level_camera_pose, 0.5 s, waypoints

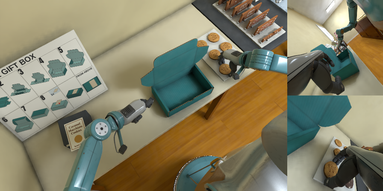R 310 878 523, -1 100 1, -40 -1 91, 56, tips 15 7 124, 21 78 125, 4 77 125. L -44 780 287, 30 91 29, -66 42 -63, 22, tips 17 -21 107, 17 -73 107, 7 -44 74. Base. Camera 900, -6 91 41, 100 6 0
R577719381499600501460499591056t500500500i500500500m500500500 L489695322530591529434542437022t500500500i500500500m500500500 B500500500

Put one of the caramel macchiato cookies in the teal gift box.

R578720380500600500459500591049i500491500m500496500
